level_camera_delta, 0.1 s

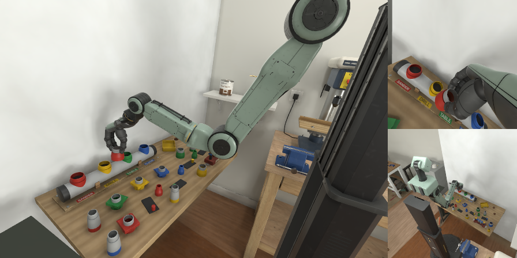R -299 426 720, 1 100 0, -86 0 51, 32, tips 19 31 148, 31 83 150, 7 82 150, -14 51 68. Base. Camera 610, 4 38 92, 99 -10 0

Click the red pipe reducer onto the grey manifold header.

R457495466500500501485t504536487i497481494m500480492r500500500
